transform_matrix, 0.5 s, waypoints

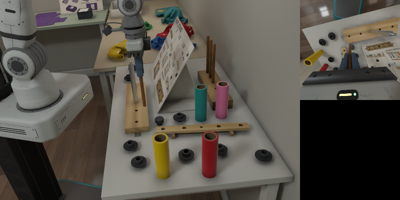R 427 89 231, 1 0 -100, -23 97 0, 11. Camera 734 -673 623, -30 80 -53, 95 29 -9
matrix: -0.974 -0.228 0.012 0.427 -0.228 0.974 -0.001 0.089 -0.012 -0.004 -1.000 0.231; gripper: 0.011

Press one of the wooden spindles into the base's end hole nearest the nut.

matrix: -0.938 -0.346 0.006 0.392 -0.346 0.938 -0.002 0.078 -0.005 -0.004 -1.000 0.183; gripper: 0.000
